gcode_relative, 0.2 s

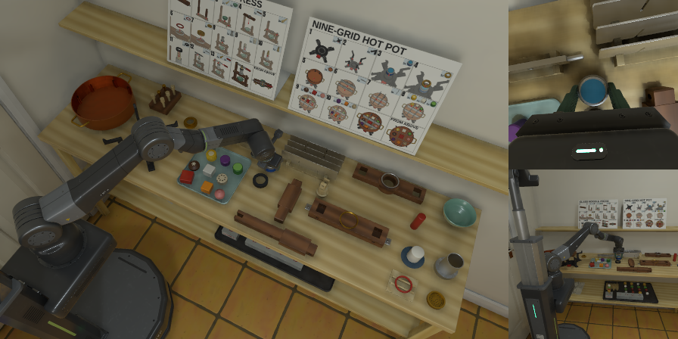R 689 -482 30, 34 -3 -94, -9 -100 0, 55. Base. Camera -99 -805 1336, 48 24 -85, 45 -89 0

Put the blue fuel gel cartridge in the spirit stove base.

G91 G1 X-0.1 Y3.1 Z22.8 A0.0 B0.0 C0.0 S44.9
